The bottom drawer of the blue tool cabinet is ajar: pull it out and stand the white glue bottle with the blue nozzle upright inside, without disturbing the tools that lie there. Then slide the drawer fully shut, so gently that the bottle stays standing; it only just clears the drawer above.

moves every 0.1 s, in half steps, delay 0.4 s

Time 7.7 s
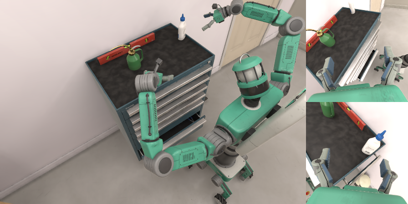C554 R576680535421556524524492597116e696670491 L499669412522560577595503470116e495694308

R476506544496524502500e417500479
R492500519e458502490
hold
hold
hold
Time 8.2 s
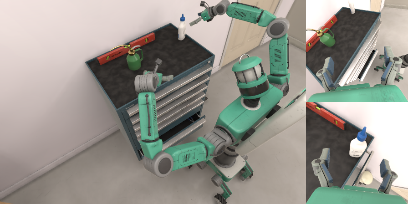C554 R564685557432558546556500583116e669661479 L499669412523560577595502470116e495694308

hold
hold
R505494496
R507494497
R506496499
hold
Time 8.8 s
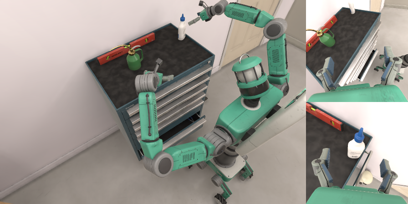C554 R563685559433557547558500582116e664661477 L499669412523560577595503470116e495694308

hold
R486520513499498502500e475514512
R470544526500494500500e454528524
R456558535500492500500e442538531
R453558536500494500500e439544531
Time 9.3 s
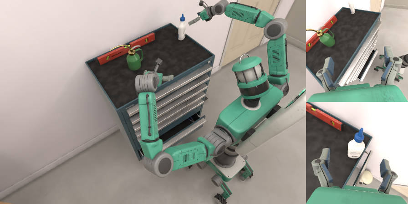C554 R564685558433557547558500582116e664661477 L499669412523559577595503470116e495694308

R454554534502496501500e437548527
R457550531e440552527
R463540525e450548526
R474530521e462540523
R489512509e476524513
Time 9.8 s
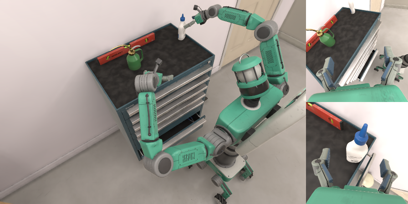C554 R555697565431558544554500584116e654667482 L499669412523560577595502470116e495694308

R500502500e488512506
Re493506503
R506496499499500502460
R504496501500498500460
R503498499500500500460
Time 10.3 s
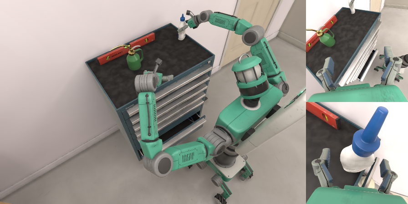C554 R545707572431558544553500585116e644677487 L499669412523560577595503470116e495694308

hold
R504496498
R506496499500500500460
hold
hold
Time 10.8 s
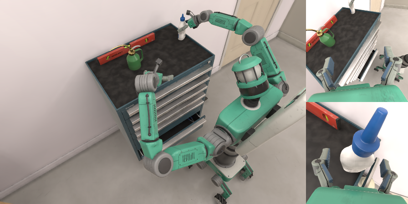C554 R545707572431557543553500585116e644677488 L499669412523559577595503470116e495694308

hold
hold
hold
R503498499500500500493
R503498499500500500504
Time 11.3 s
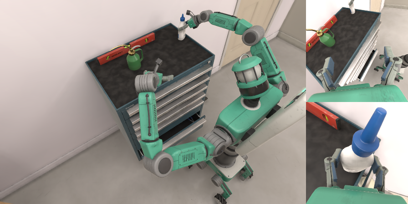C554 R545707571431557544553500585075e644677487 L499669412523559577595503470116e495694308

hold
hold
hold
hold
hold
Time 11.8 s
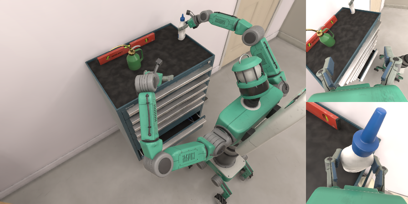C554 R545707571431557544553500585074e644677487 L499669412523559577595503470116e495694308

R509476494
R516452487500498500500
R532428471502492501500
R549426451502486501500
R566442434501480503500
R572464424499476502500
R575482420500474500500
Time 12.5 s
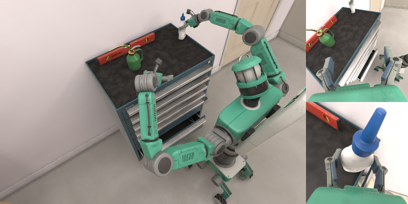C554 R546703571431558543553500585074e644676486 L499669412523560577595502470116e495694308

R574492418500474500500
R574496415500474500500
R574496415498474499500e598494495
R573496416498472499500e597502497
R574496418500472500500e592506493
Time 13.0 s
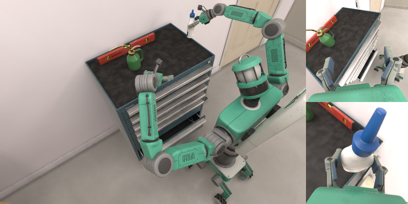C554 R560692556424557532539500592074e667662480 L499669412523559577595503470116e495694308

R574496418500474500500e590510489
R573498416498474499500e589520498
R568498423498476499500e593544523
R560496435500480500500e585560542
R538496463499488502500e550546533
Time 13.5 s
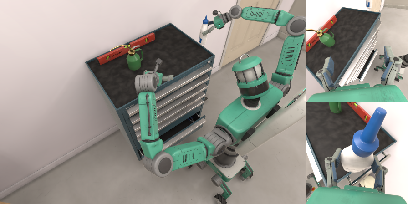C554 R579692533419557513516500599074e695659476 L499669412523559577595502470116e495694308

hold
R501496498
hold
hold
hold
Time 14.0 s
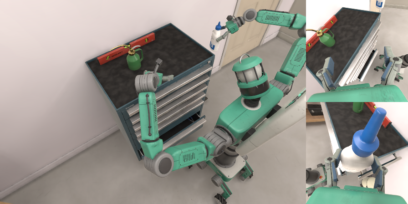C554 R596692513418557496495500600074e717669480 L499669412523560577595503470116e495694308

B499502500
B495509498
B490520496
B485532494
B480541492
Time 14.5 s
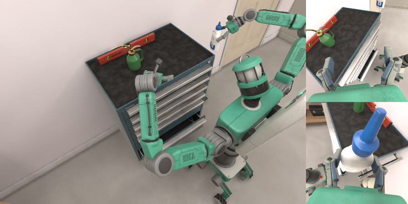C554 R596692513418557496495500600074e717670481 L499669412523560577595503470116e495694308

B476549490
B473554489
B472557489
R504496498 B471558489
B471558488
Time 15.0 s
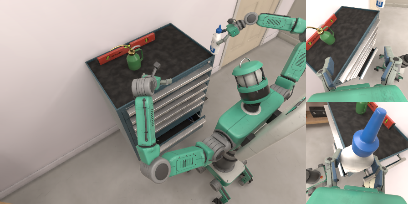C554 R593692503418557497496501600074e712669466 L495668403524560576595503468116e487695298

B472556488
B474552490
B477546491
B481538492
B485529494
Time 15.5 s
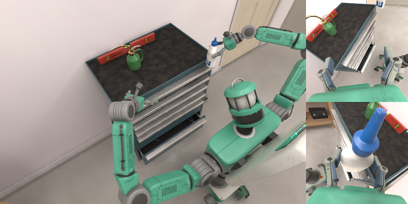C554 R581692472418557501501500600074e700669432 L478669377527559576593502464116e468694274

B490518497
B496508499
hold
hold
hold
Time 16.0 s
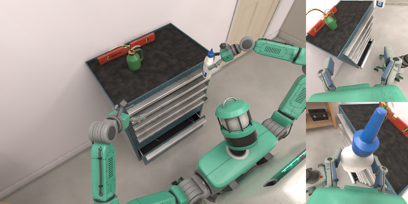C554 R571692450418557503504500600074e691670407 L465669358530559575592502461116e453693256

hold
hold
hold
hold
hold
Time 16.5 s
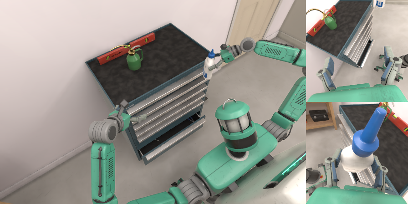C554 R573692450418557503504501600074e691670405 L467669358530560574592503461116e452693255

hold
R505496498
R504500497 L504502497
R504508497e496514503 L504510497e499514502
R504520497e496526503 L503520499e501524503
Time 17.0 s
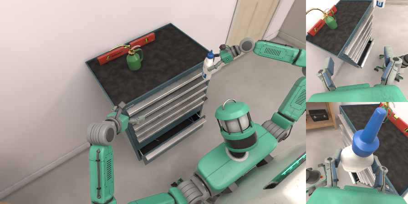C554 R571692449418557503504500600074e689670405 L465669357530559575592502461116e452694254

R504530500e496536503 L503530499e501534503
R504538500e498540503 L503538499e499540502
R504546497e500544504 L504548497e497548498
R504544497e498542503 L504546497e498546499
R504538497e496542503 L504540497e500542500
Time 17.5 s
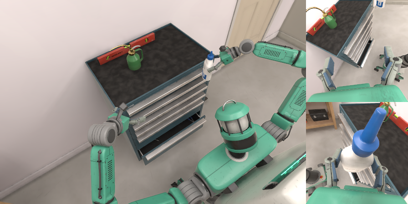C554 R571695449418557503504500600074e690672405 L465672357530559575592503461116e452697254

R504534497e496542503 L504536497e501540503
R504534497e496542503 L504536497e501540503
R503536499e496542503 L503538499e501540503
R503538499e496542503 L503540499e499542502
R503540499e498542503 L503540499e499542502
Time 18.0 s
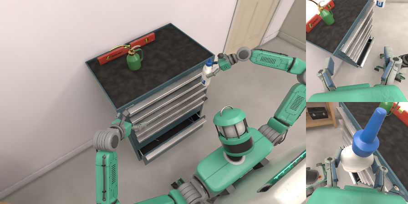C554 R572707449418557503504500600074e690684405 L465684357530560575592503461116e451709254

R504536497e499540502 L502538497e499540502
R504532497e497538501 L504534497e501538503
R504534497e497540501 L504536497e501538503
R504538497e496542503 L503538499e501540503
R503538499e498542503 L501538498e499542502
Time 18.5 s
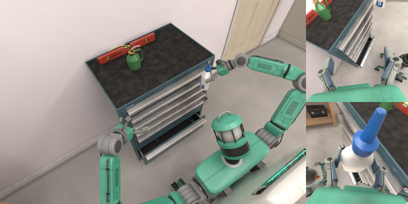C554 R571719449418557503504500600074e690695405 L466696357530559575592503461116e451720254

R503534499e498540503 L503536499e499540502
R504532497e497540501 L504536497e499538502
R504534497e497540501 L504536497e501540503
R504536497e496542503 L502536497e501540503
R503536499e496542503 L501538498e501540503
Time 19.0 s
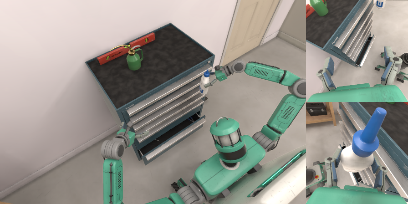C554 R572729449418557503504500600074e690706405 L466706357530560575592503461116e451731254

R503534499e496542503 L503536499e501540503
R504528497e497540501 L503530499e502536505
R504520497e496532500 L504520497e502526505
R504508497e496518503 L504510497
hold
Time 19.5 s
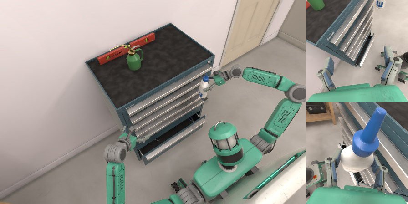C554 R572741449418557503504500600074e690717405 L465718357530560575592503461116e451742254

hold
hold
hold
hold
R505516503 L510526510508510502500e482530504
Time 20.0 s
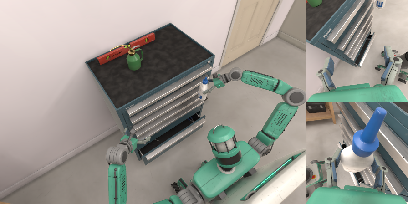C554 R572746449418557503504500600074e689724405 L466723357530559575592503461116e452748254

R508538507 L519554524517522507500e470554504
R509556512 L522574535523526508500
R512562511 L525580537526526508500
R513566510 L528586536527526506500
R513566510 L529592539525524505500
R513568510 L526596540525520505500
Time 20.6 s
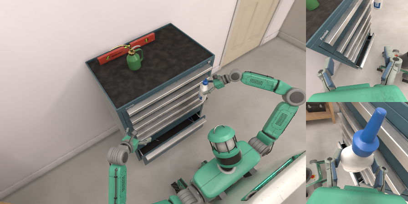C554 R572750450418557504504500600074e691725406 L467729360534556576589507455116e448754255

R514568508e511530525 L527596538526516503500
R515568506e511532525 L526596535524512502500
R515568506e508530523 L523598533521508503500
R515566506e506528522 L522598531520504502500
R513568505e503528523 L521600528518500501500
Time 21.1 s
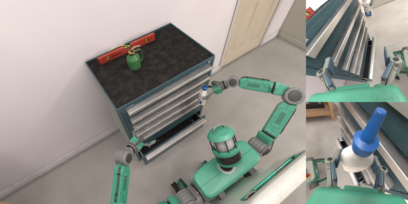C554 R575769453418557503504500600074e694731411 L474753370548541578576525440116e444769253

R512566507500508500500e500518516 L519600524516498504500
R513568505500514500500 L517602523515494506500
R514566503500516500500 L514602520512492507500
R514568503500516500500 L514602517509490508460
R513566505501516498500 L513600514508488509460
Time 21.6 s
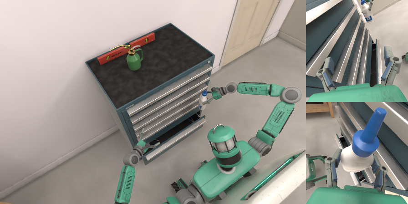C554 R578789455418557503504500600074e697739417 L480780380553526581572538442116e441779253

R513564505501516498500 L512600511508488511460
R512564502500516500500 L508604509504486514500
R512566502498516499500 L508608507503484515500
R514568503500516500500 L508606502501484519500
R512568502500516500500 L507608499500484521500
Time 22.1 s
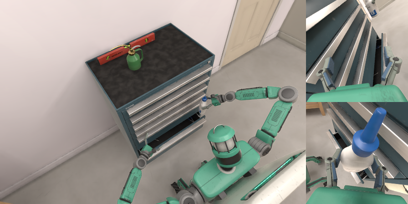C554 R581808457419557515518500598074e695740419 L484809386545520587573548452116e439786257

R514568503500516500500e467516530 L505608498496482523460
R513566501500516500500 L503612495492482526482
R513566501500516500500 L499608493491482529500
R513568501500516500500 L499606490490482531500
R513568501500516500500 L498604487490484531500
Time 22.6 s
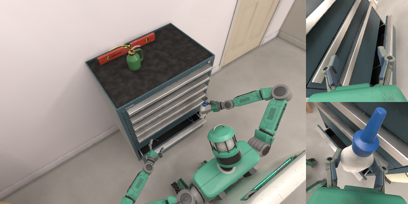C554 R584828459422557527533500594074e689743425 L485837388529523593570561464084e438798263

R513568501498516499500 L497600485489484533500
R513566501498516499500e464544535 L497592485486486533500e507544552
R513566501500516500500 L497588485484486532500
R513564501500516500500 L496584482483486530500
R513560501500516500500 L496580482482488531500
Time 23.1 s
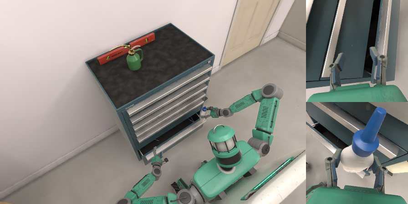C554 R587847460427557539547500588074e681751434 L485867386506534594557576469066e437807277

R510550499500512500500 L494574483482490531500
R508538498500510500500 L495568484484490528500
R505520498e482518508 L497542489489494519500
Re485502503
R501494498
